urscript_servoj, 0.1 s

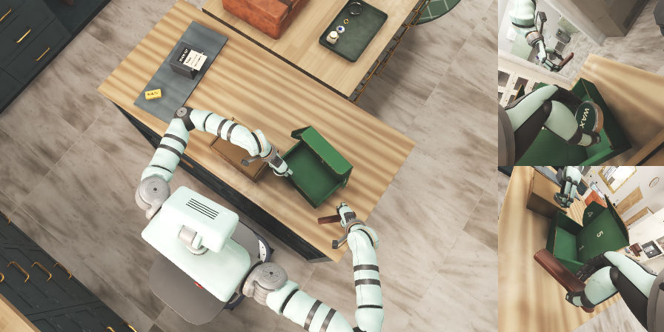R joints 63 111 -62 127 123 -45 -3, 401 -321 149, 1 0 -100, 73 68 1, 29, tips 12 18 104, 17 59 105, 3 61 105. L joints 78 39 -56 111 101 -77 11, 425 -40 145, 20 0 -98, 4 100 0, 51, tips 13 -7 105, 18 -71 106, 4 -70 105. Torso joints 255. Base. Camera 95 -202 1444, 20 20 -96, 59 -80 -4
servoj([1.0946, 1.9296, -1.0750, 2.2164, 2.1464, -0.7782, -0.0518]) # right
rq_move(163) # right
set_thumb([0.012, 0.018, 0.104]) # right
set_index([0.017, 0.059, 0.105]) # right
set_middle([0.003, 0.061, 0.105]) # right
servoj([1.3647, 0.6848, -0.9786, 1.9393, 1.7589, -1.3452, 0.1896]) # left
rq_move(92) # left
set_thumb([0.013, -0.007, 0.105]) # left
set_index([0.018, -0.071, 0.106]) # left
set_middle([0.004, -0.070, 0.105]) # left
set_torso([0.255])
set_base([0.000, 0.000, 0.0000])

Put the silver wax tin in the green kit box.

servoj([1.0899, 1.9297, -1.0807, 2.2037, 2.1618, -0.7739, -0.0772]) # right
rq_move(209) # right
set_thumb([0.014, 0.031, 0.101]) # right
set_index([0.017, 0.050, 0.103]) # right
set_middle([0.004, 0.055, 0.104]) # right
servoj([1.3721, 0.5980, -0.9957, 1.7947, 1.7415, -1.3309, 0.1109]) # left
rq_move(140) # left
set_thumb([0.013, -0.021, 0.104]) # left
set_index([0.018, -0.062, 0.105]) # left
set_middle([0.004, -0.065, 0.104]) # left
